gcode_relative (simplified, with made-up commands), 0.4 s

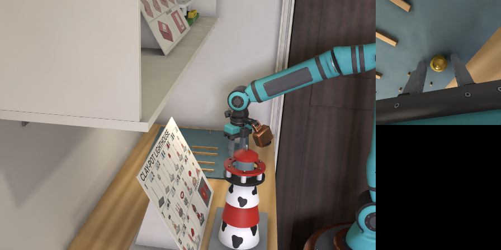R 589 134 788, 0 0 -100, -32 -95 0, 45. Camera -151 1630 1557, 51 -78 -37, -83 -56 3

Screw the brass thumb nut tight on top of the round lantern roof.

G91 G1 X-0.6 Y0.0 Z-0.8
